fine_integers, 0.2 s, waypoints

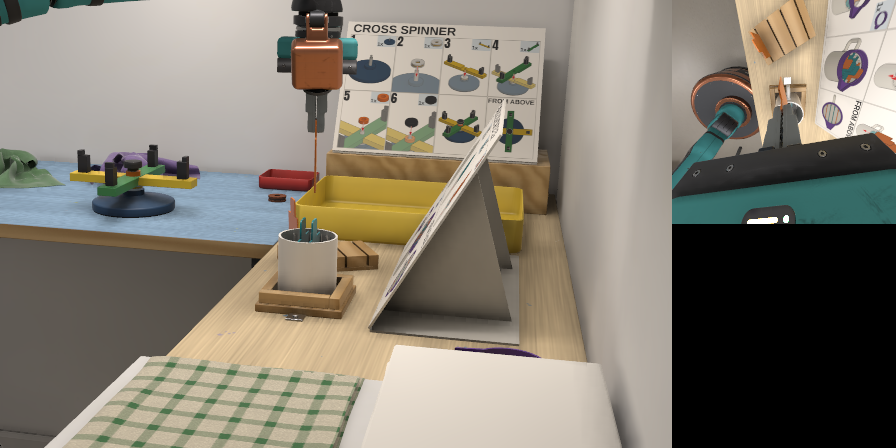R 527 215 241, 0 0 -100, 100 -8 0, 1. Camera 443 -1107 422, 9 97 -24, 100 -8 3
52700,21517,24076,-23106,-21284,-68,110

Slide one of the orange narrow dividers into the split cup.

49229,13678,21088,-24669,-19379,60,22
